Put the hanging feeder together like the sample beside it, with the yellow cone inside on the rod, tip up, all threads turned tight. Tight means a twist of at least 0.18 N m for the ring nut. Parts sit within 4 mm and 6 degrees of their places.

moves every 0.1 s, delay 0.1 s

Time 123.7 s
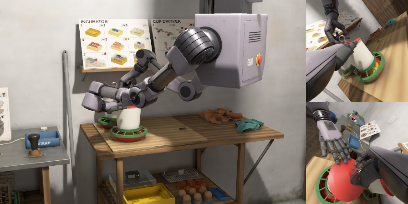C512 R465594748501600502401501488036t515521624i523572625m505572625r489540566l473537559e542578702 L450620719513588546456546423030t555396574i530357597m505346601r480355597l456378585e489571629

R503500499498455500500
R503500499498468500500
R502500498499484500500
R502501498
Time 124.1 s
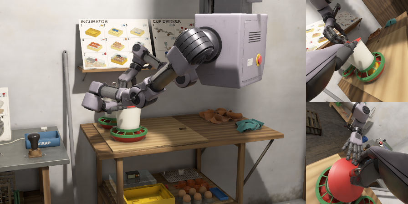C512 R466594748500600501431500428036t515521624i523572625m505572625r489540566l473537559e537563714 L450620719513588545455546423030t555396574i530357597m505346601r480355597l456378585e489571629

hold
hold
Rt500502500i500498500m500497500
Rt500504500i500496500m500495500
R502502498500501499500i500496500m500495500
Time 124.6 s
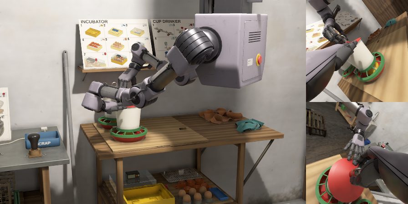C512 R466594748499600501432500427035t515521624i523572625m505571625r489540566l473537559e536563714 L450620719513588545456546423030t555396574i530357597m505346601r480355597l456378585e489571629

Rt500503500i500496500m500495500
R502501497500501500500t500503500i500496500m500495500 Li498512512
Rt500503500i500496500m500495500 Li498512512
Rt500503500i500496500m500495500 Li498512512
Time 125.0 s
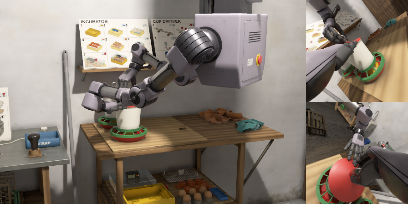C512 R466594748500600501430501428024t515526624i522566625m505564625r489540566l473537559e537564713 L450620719513588545456546423030t555396574i530357597m505346601r480355597l456378585e489571629

R501501499499501500500t500503500i500496500m500495500 Li498513512
Rt500503500i500496500m500499500 Li498513512
R502502499500502500500t500504500i500495500 Li498513512
R502502498500505500500t500499500i500495500m500500499
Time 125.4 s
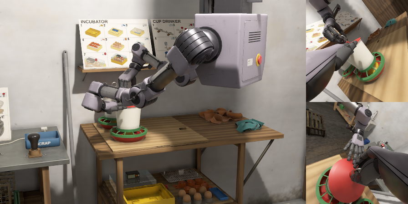C512 R466594748500600500430500429018t515529624i522562625m505561626r489540566l473537559e537564714 L450620719513588545456546423030t555396574i530357597m505346601r480355597l456378585e489571629

R501502498500509500500t500501500i500500499m500497499
R501502498500513500500t501514496i500495497m500491496r500500499l500500499
R501501498500517500500t502527491i499490496m500485494r500500497l500500497
R501501498500518500500t503530488i499487495m500483492
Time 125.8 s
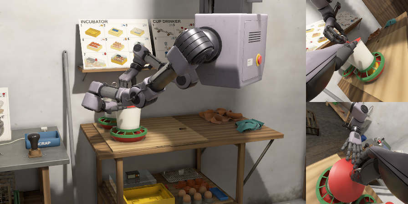C512 R466594748500600501421500438015t515530624i521558624m505562626r489540566l473537559e539568712 L450620719513588545456546423030t555396574i530357597m505346601r480355597l456378585e489571629

R501501498500519500500t503526490i499490497m500484493r500500497l500500497
R500501499500519500500t502523491m500483492r500500497l500500498
R500501499500519500500t502526489i499491496m500481491l500500498
R500501499500519500500t503529487i499489495m500480490r500500497l500500498
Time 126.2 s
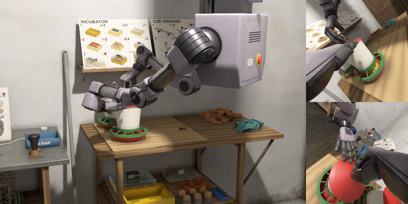C512 R466594748500600500407500462010t516534624i521555624m505562626r489540562l473537556e542575708 L450620719513588545456546423030t555396574i530357597m505346601r480355597l456378585e489571629

R500501500500518500500t503531485m500479489l500501498
R501501500500518500500i499489495r500501497l500501498
R501501500500519499500l500501498
R501501500500519499500
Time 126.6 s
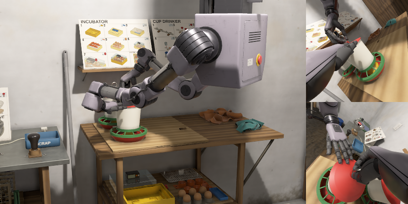C512 R465594748499600500401499489009t516534623i521554623m505562626r488541558l473538553e543579703 L450620719513588545456546423030t555396574i530357597m505346601r480355597l456378585e489571629

R501501500500519500500t503530486r500501499l500501499
R501501500501519500500
R501501500501519499500
R501501500500519499500m500478489r500501499l500501499
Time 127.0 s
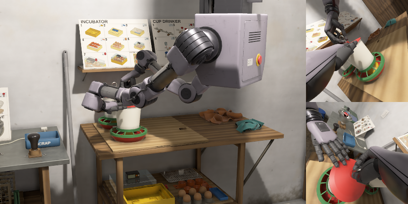C512 R465594748499600500401499517009t515534623i521554623m505562626r488542557l472539552e542582696 L450620719513588545456546423030t555396574i530357597m505346601r480355597l456378585e489571629

R502501500500519499500
R502501500500519499500
R502501501500519499500
R502501501500519499500
